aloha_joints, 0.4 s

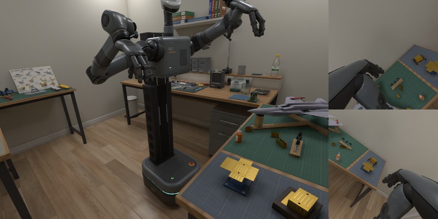R joints -27 62 57 133 81 -91 14, 372 -475 328, 1 0 -100, 100 0 1, 96, tips 17 -13 122, 29 106 124, 6 107 125, -18 107 121. L joints 109 35 -63 72 -105 93 -121, 563 -81 458, 1 0 -100, -100 0 -1, 96, tips 17 13 122, 29 -106 123, 6 -107 125, -18 -107 121. Torso joints 663. Base. Camera 893 -808 428, -71 61 -36, 67 74 -5
[1.910, 0.617, -1.107, 1.261, -1.826, 1.619, -2.112, 1.00, 0.017, 0.013, 0.122, 0.029, -0.106, 0.123, 0.006, -0.107, 0.125, -0.018, -0.107, 0.121, -0.469, 1.087, 0.994, 2.330, 1.414, -1.583, 0.247, 1.00, 0.017, -0.013, 0.122, 0.029, 0.106, 0.124, 0.006, 0.107, 0.125, -0.018, 0.107, 0.121, 0.663, 0.000, 0.000, 0.000]

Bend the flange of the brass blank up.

[1.913, 0.621, -1.106, 1.271, -1.825, 1.623, -2.106, 1.00, 0.017, 0.013, 0.122, 0.029, -0.106, 0.123, 0.006, -0.107, 0.125, -0.018, -0.107, 0.121, -0.471, 1.080, 1.003, 2.335, 1.417, -1.587, 0.244, 1.00, 0.017, -0.013, 0.122, 0.029, 0.106, 0.124, 0.006, 0.107, 0.125, -0.018, 0.107, 0.121, 0.663, 0.086, 0.000, 0.000]
